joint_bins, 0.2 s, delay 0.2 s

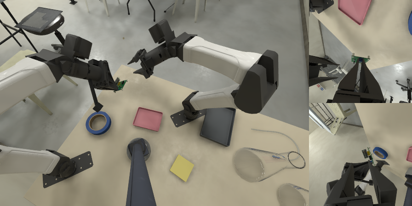R joints 20 -30 134 30 42 -94, 309 -108 180, 20 86 -47, -61 -26 -75, 42. L joints 46 -2 108 41 74 29, 259 -5 145, 16 -57 -80, 41 78 -47, 9. Camera -102 -26 626, 42 -19 -89, -41 -91 0

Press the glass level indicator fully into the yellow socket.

101 152 100 168 116 106 141 133 132 131 122 113 93 14
